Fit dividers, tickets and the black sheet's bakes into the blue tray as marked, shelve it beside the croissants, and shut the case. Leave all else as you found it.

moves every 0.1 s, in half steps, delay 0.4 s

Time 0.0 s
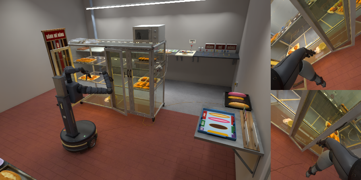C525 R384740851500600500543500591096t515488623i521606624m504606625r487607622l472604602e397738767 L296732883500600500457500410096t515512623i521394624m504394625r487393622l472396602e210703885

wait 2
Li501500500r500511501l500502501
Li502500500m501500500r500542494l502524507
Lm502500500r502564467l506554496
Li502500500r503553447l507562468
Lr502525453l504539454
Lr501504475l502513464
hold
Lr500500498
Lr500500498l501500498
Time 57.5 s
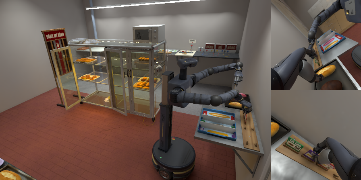C525 R746722578508600496589491455000t515538625i524554626m507554627r490540566l479539559e652669545 L754681652489597477543526586067t515495624i524412626m506412625r490460566l479461560e714670723

R444458477r500500497l501501498
R441480447500502502500i498493497l501501498
R441494425r500500497l501501498e442494431
R441500419e436494432
R441500419500500502500r500501497l500500498e433498437
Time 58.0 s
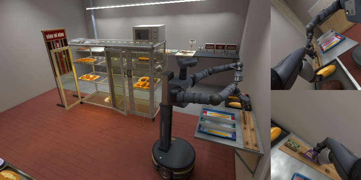C525 R737707579509600496589490455000t515540624i524554625m507553626r490540563l479540556e649665541 L754681652489597477543526586067t515495624i524412626m506412625r490460566l479461560e714670723

R440500421e430502442
R442498421500502502500
R442500421r500501498l500501498
R442500421
R442500421
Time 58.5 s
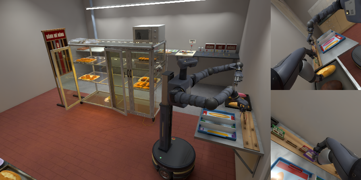C525 R721706558508600496588491454000t515540624i523554625m507553626r490541559l479541553e634663523 L754681652489597477543526586067t515495624i524412626m506412625r490460566l479461560e714670723

R442500421500502502500i499494498r499501499e417500465
R442500421
R442498421
R440500421500500502500
R445504428
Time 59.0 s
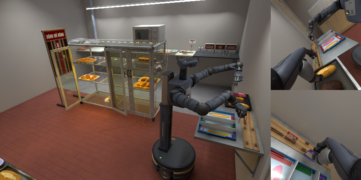C525 R707705539507600496588492453000t515540624i523554625m507553626r490542557l478542551e613666510 L754681652489597477543526586067t515495624i524412626m506412625r490460566l479461560e714670723

R457514442
R473528461500502500500
R488542482
R497544495e494508499
R498532498e494504499
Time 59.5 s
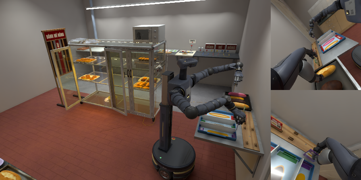C525 R690706516506600496587493452000t515540624i523554625m507553626r490542556l478542551e591668504 L754681652489597477543526586067t515495624i524412626m506412625r490460566l479461560e714670723

R500516500500500500500 Le500496500
hold
R500500500
hold
hold
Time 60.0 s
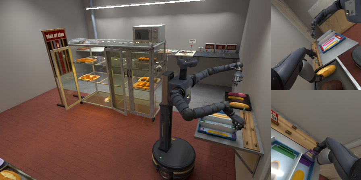C525 R687715513506600496587493451000t515540624i523554625m507553626r490542556l478542551e585671503 L754682652489597477543526586067t515495624i524412626m506412625r490460566l479461560e714670723

hold
R500500500500498500500
R498502498500494498500
R496504499502488498500
R496506499502484498500
R498508498500486498500
R498510498500492498500
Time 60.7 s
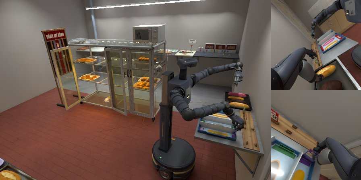C525 R688716513506600497587493452000t515540624i523554625m507553626r490542556l478542551e585672503 L754681652489597477543526586067t515495624i524412626m506412625r490460566l479461560e713669724

R498510500500496498500
R498510500
R500510500500498500500
R500510500
R500510500
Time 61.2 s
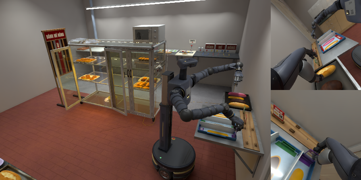C525 R687718512508600498592492461000t515540624i523554625m507553626r490542556l478542551e582673503 L754681652489597477543526586067t515495624i524412626m506412625r490460566l479461560e713669724

R500510500
R500510500
R500510500
R500510500
R500510500
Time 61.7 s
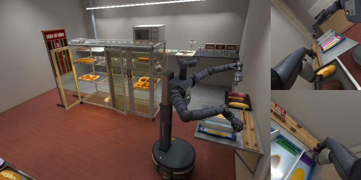C525 R687720512509600498592491463000t515540624i523554625m507553626r490542556l478542551e581674503 L754681652489597477543526586067t515495624i524412626m506412625r490460566l479461560e713669724

R500508500
R498506500
hold
R500502500
hold
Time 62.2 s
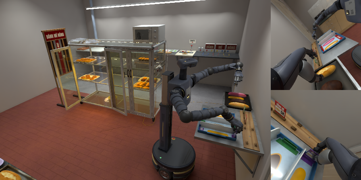C525 R687723512509600498592491463000t515540624i523554625m507553626r490542556l478542551e581676503 L754681652489597477543526586067t515495624i524412626m506412625r490460566l479461560e713669724

hold
hold
Rt500508498i499496499m500496499
Rt500501500i500499500m500499500
Rt500498500i500502500m500501500
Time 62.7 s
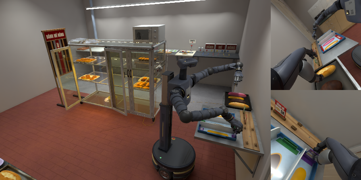C525 R687724512509600498592491463000t515540624i523554625m507553626r490542556l478542551e581676503 L754681652489597477543526586067t515495624i524412626m506412625r490460566l479461560e713669724

Rt500497500i500503500m500503500
Rt500497499i500504499m500504499
Rt500493499i500508500m500510499r500499502l500499501
Rt500490499i500509500m500511499r501497503l501497503
Rt500492500r500499506l501498505
Rr500499504
Rr500500503l500500502
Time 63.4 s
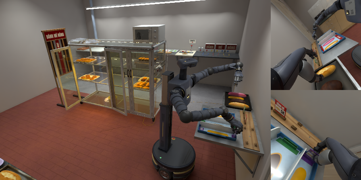C525 R687724512508600498592491463004t515537625i523557625m507555626r490542556l478542551e581676503 L754681652489597477543526586067t515495624i524412626m506412625r490460566l479461560e713669724

R500490500r500500502l500500502
R500472500r500500502
R504452499r500500502
R513434495r500500502l500500502
R528438506r500500502
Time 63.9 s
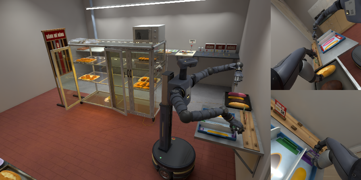C525 R687724512509600498592491463023t515528624i523566625m507566625r490540562l479539556e581676503 L754681652489597477543526586067t515495624i524412626m506412625r490460566l479461560e713669724

R544458531502502500500r500500502
R553482554504502499500l501500501e563484507
R558494567504502499500e572488511
R559502575503504497500e577490516
R558506577
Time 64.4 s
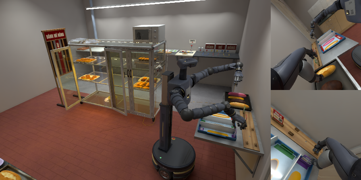C525 R690711512509600498592491463024t515528624i523566625m507566625r490540565l478539558e585672503 L754681652489597477543526586067t515495624i524412626m506412625r490460566l479461560e713669724

R560502577502502498500
R560502577504502499500
R558504577504504499500
R558504577503504497500e576494539
R560502577503502497500
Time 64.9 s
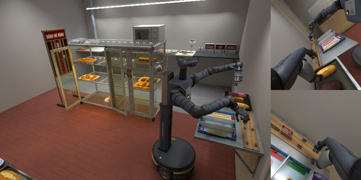C525 R705710530510600500591491460024t515528624i523566625m507566625r490540566l479539559e604669506 L754682652489597477543526586067t515495624i524412626m506412625r490460566l479461560e713669724

R558502577503502497500
R558504577503502497500
R558502577503502497500
R558502577503504497500e567496563
R558502577
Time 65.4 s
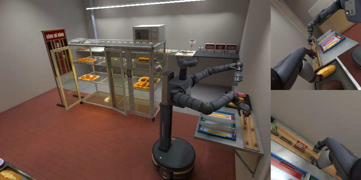C525 R721710551511599503590491458024t515528624i523566625m507566625r490540566l479539559e625668516 L754681652489597477543526586067t515495624i524412626m506412625r490460566l479461560e713669724

R559502575503502497500
R559502575503502497500
R557502576503504497500
R558504577503504497500e550500589
R549504567
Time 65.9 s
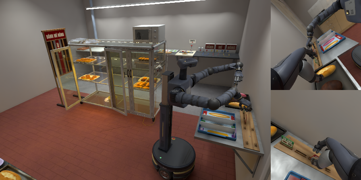C525 R737711573513599506589491455024t515528624i523566625m507566625r490540566l479539559e644669533 L754681652489597477543526586067t515495624i524412626m506412625r490460566l479461560e713669724

R534500546502502498500
R517500523
R506500507
hold
hold
